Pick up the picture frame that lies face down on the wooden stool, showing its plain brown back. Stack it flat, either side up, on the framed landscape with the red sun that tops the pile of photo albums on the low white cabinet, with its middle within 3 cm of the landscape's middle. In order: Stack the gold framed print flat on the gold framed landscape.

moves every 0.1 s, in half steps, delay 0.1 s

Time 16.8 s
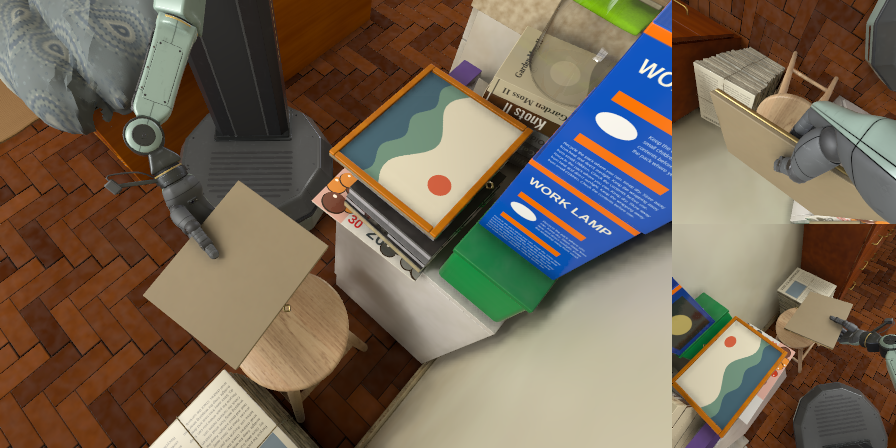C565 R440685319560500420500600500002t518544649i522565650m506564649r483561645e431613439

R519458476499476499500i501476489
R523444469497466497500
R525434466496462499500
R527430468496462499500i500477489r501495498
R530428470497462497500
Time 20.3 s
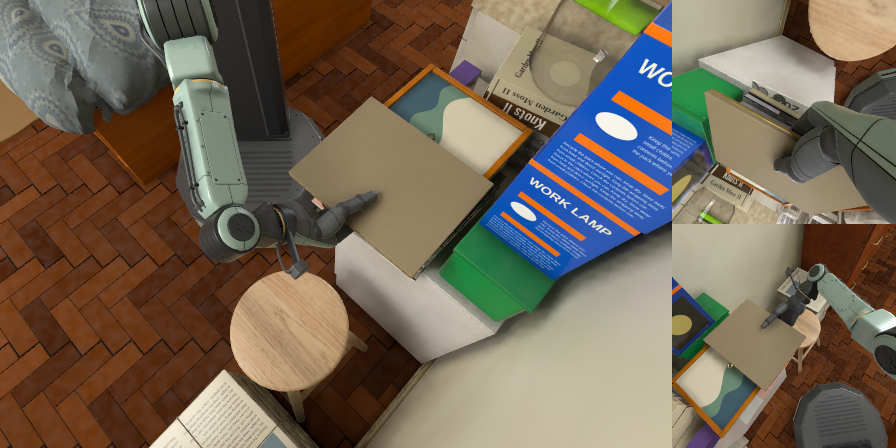C565 R516654333584493553508600501002t518544649i525565650m506565650r483563646e442599384

R500500500t502531487i501480491m500494497
Rt501514496i501491497m500497499r501497499
R500502500t500499500i500501500m500501500r500501500
hold
Ri499501500m500501500r500501500
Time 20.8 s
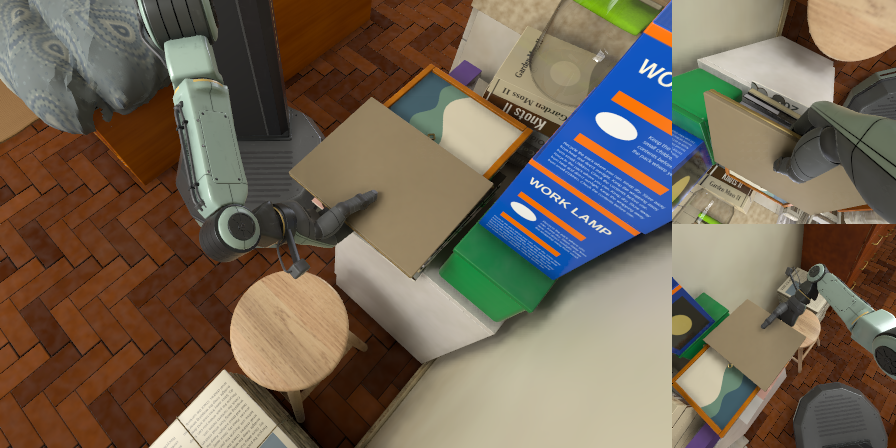C565 R516655333584493553507600501004t518543649i525566650m505565650r483564647e442599384

Rt500500499m500501500r500501500
Rt500499500i500502500m500502500r500502500
Rt500495500i500506500m500506500r500506499
Rt501492500i501509500m500509500r501509499
R498498496492498509500t501491500i502511500m500511500r501509499
R495496493481496521500t501491500i502511500m500511500r501510499
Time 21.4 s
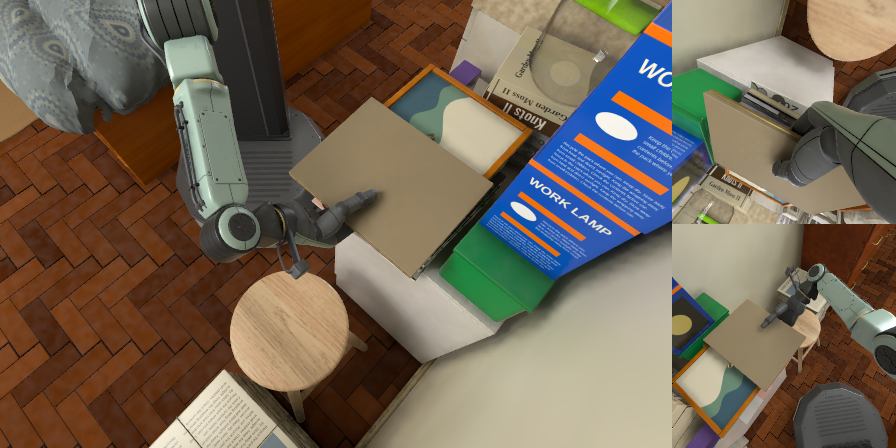C565 R516655333584493553507600502016t518537649i525572650m505572650r483571646e442599384

R491494489477494528500t500491500i501511500m500511500r500511500
R489492485477494528500t500490500i501511500m500511500r500512500
R488492481477494528500t500489500i501511500m500511500r500514500
R488492481477494528500t500489500i500511500m500511500r500514500
R491490483477494528500t500489500i500511500m500511500r500513500
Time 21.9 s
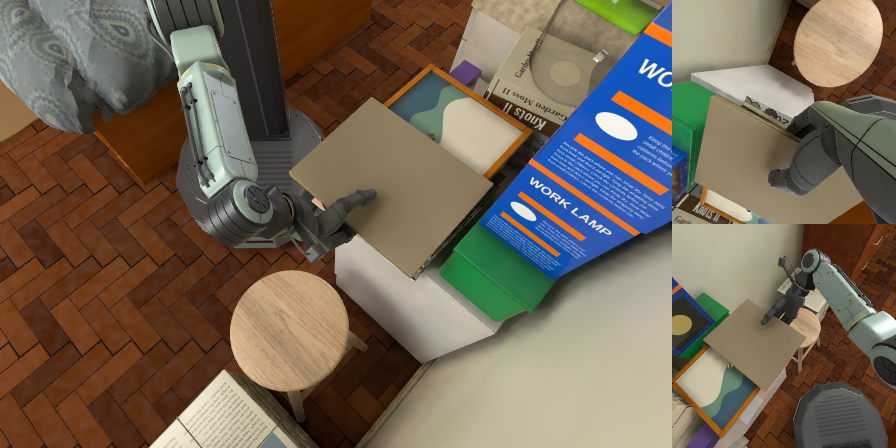C565 R513655329580524556483597482048t519522649i527590650m505590650r484588645e444601388

R494486489477494528500t500489500i500511500m500511500r500512500
R500486497477494528500t501491500i500509500m500509500r500509500
R506488503479494527500
R509486505487494518500
R509476508t500499500
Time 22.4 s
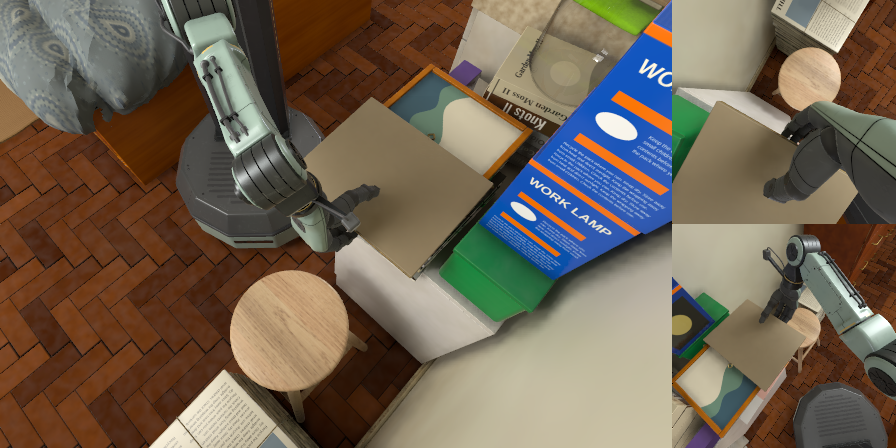C565 R511653327566556551461583461078t520508649i527605650m505605650r484606645e448602391

R515468513499500501500
R522464523
R531464531
R534466534i500498500
R537470536
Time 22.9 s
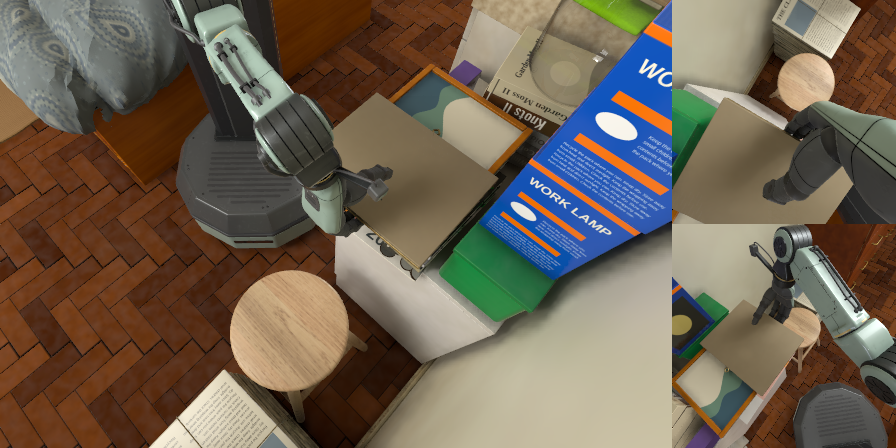C565 R515646330563559550458580458081t519506649i527607650m505606650r484606645e450603394

R537474539i500497500
R539484541499500501500
R537494539496500504500
R539502538491502510500
R539508538484504518500
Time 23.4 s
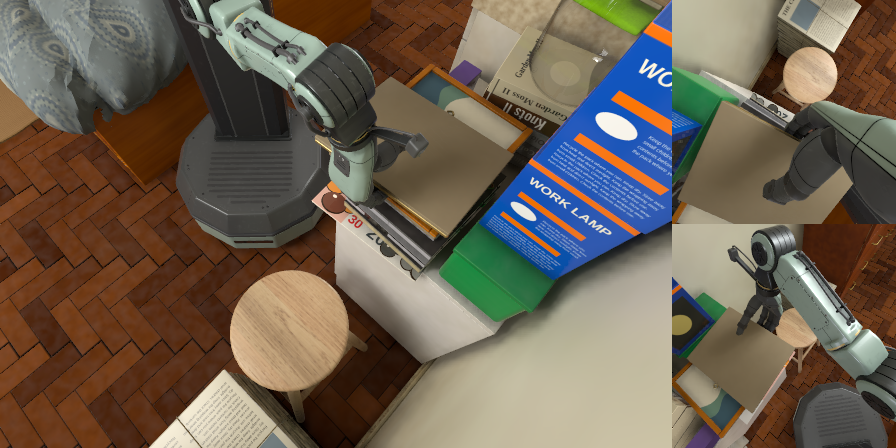C565 R527639342562561549456579457080t519506649i527606650m505606650r484606645e454603398

R536510535477504522500
R530512530476506524500
R524514524477506525500i500498500
R519514517479506524500
R512508508485504516500
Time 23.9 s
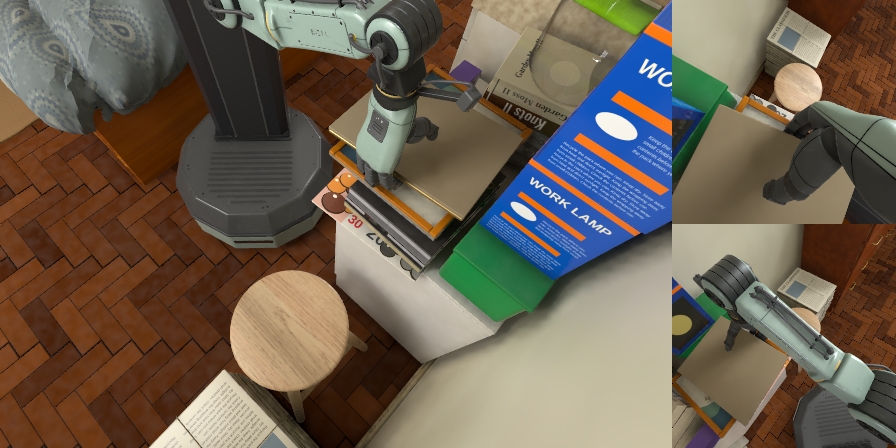C565 R535643349551579534441561447080t519506649i527606650m505606650r484606645e461604406

R504502504
R500500500
Rr500499500
hold
hold
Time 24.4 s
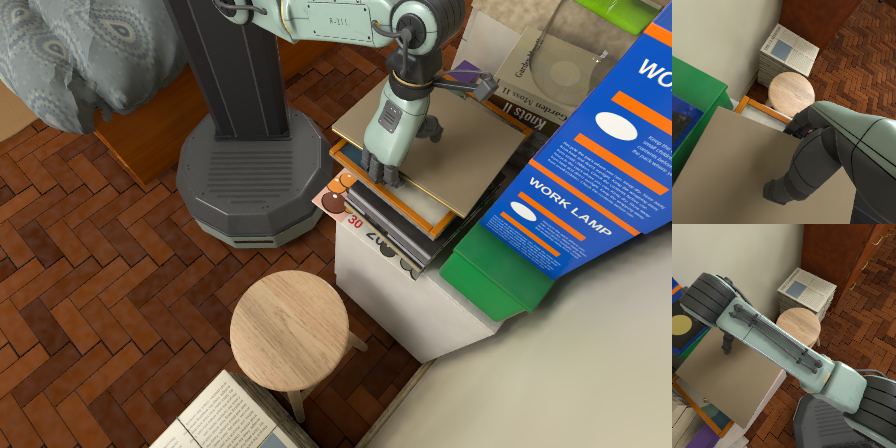C565 R536645350544586526435550443080t519506649i527605650m505606650r484607645e463604407

R496498496
R490498491i501500500
R487498488
R485494487i500501500
R484484485
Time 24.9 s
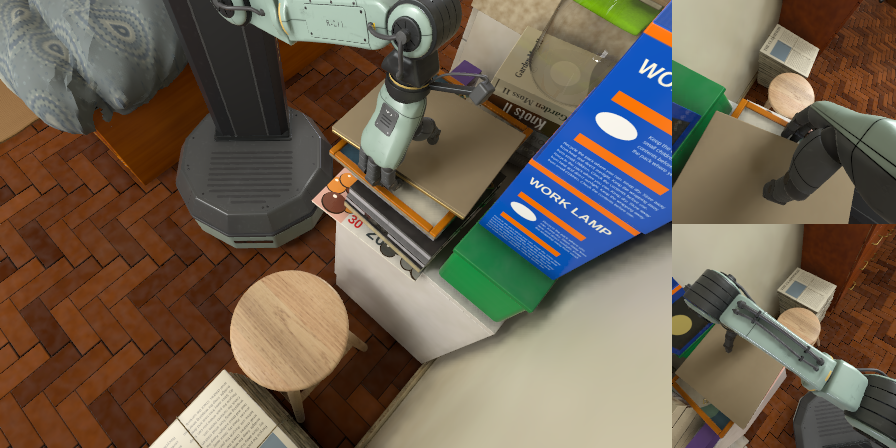C565 R535645349544586526435550443080t519506649i528605650m505606650r484607645e462604407

R482474481497502500500
R472458472493506493500
R458444462488510486500
R448438456487514485500
R445440453487516485500
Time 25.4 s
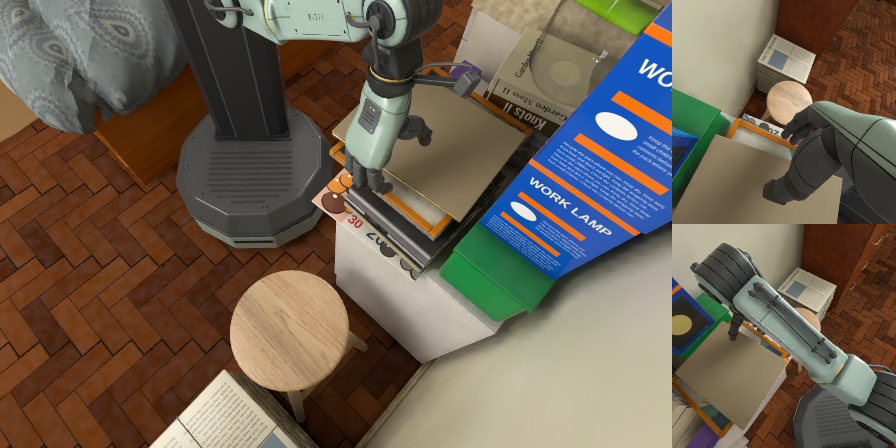C565 R528635342549585519435551443080t519506649i527605650m505606650r484606645e459605406

R456452460488514489500
R469468472491510492500
R484484485
hold
hold
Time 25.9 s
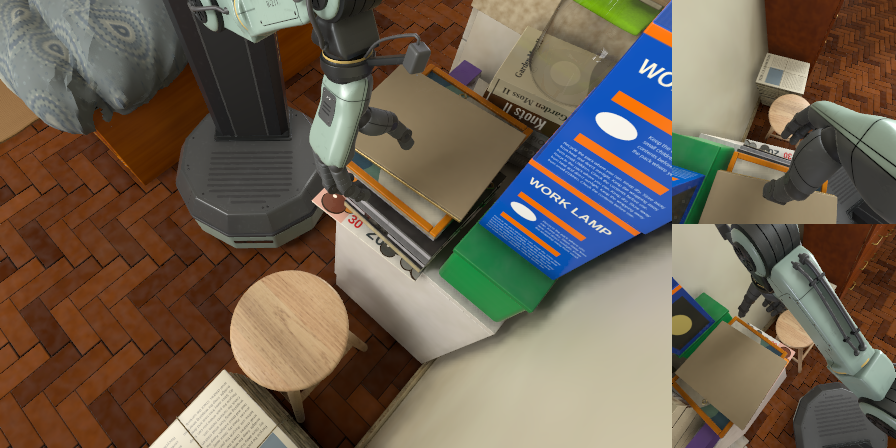C565 R518624332559581506434552446080t519506649i527605650m505606650r484606645e454606405

hold
hold
hold
hold
hold
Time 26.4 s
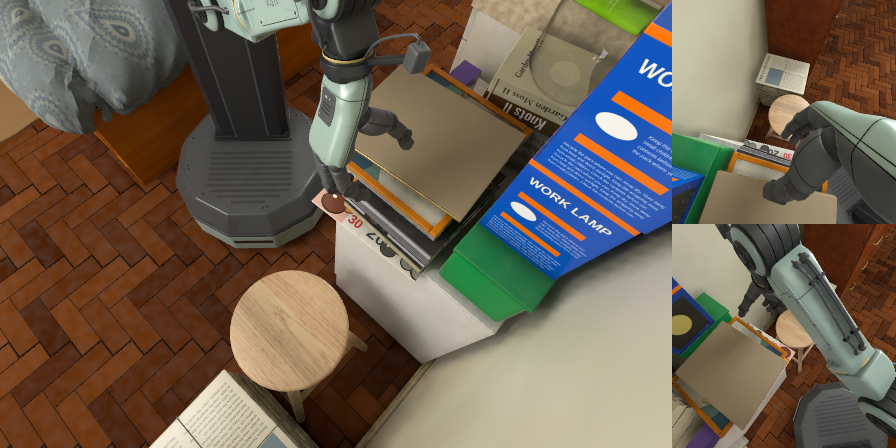C565 R518624332558581506434552446080t519506649i527605650m505606650r484606645e454606405

hold
hold
hold
hold
hold
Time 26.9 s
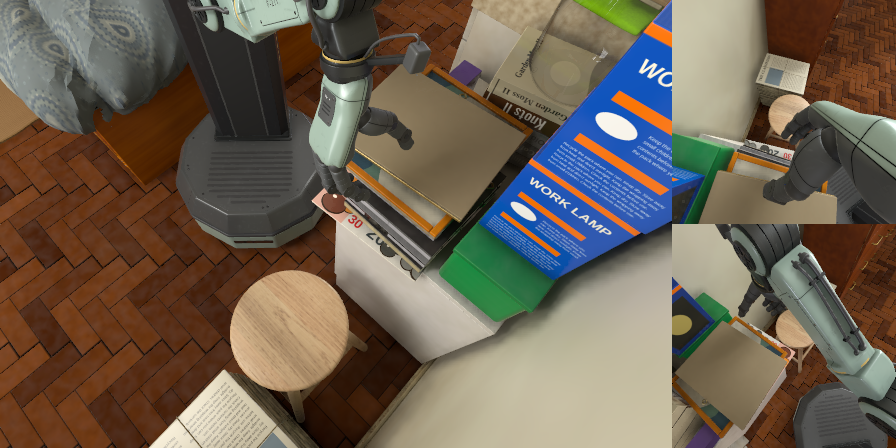C565 R518624332558581506434552446080t519506649i527605650m505606650r484606645e454606405

done
